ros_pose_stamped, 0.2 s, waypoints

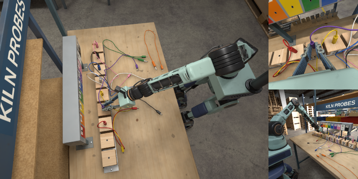R 736 101 103, 76 0 -64, 1 -100 0, 16. Base. Camera 663 421 1008, -10 -40 -91, -99 16 4
pose: {position: {x: 0.7357, y: 0.1013, z: 0.1027}, orientation: {x: 0.907, y: 0.003, z: 0.422, w: 0.001}}
gripper: {position: 0.0159}
base: {forward: 0.0000, left: 0.0000, turn_left: 0.000}

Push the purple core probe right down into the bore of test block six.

pose: {position: {x: 0.7337, y: 0.1017, z: 0.1057}, orientation: {x: 0.907, y: 0.003, z: 0.422, w: 0.000}}
gripper: {position: 0.0002}
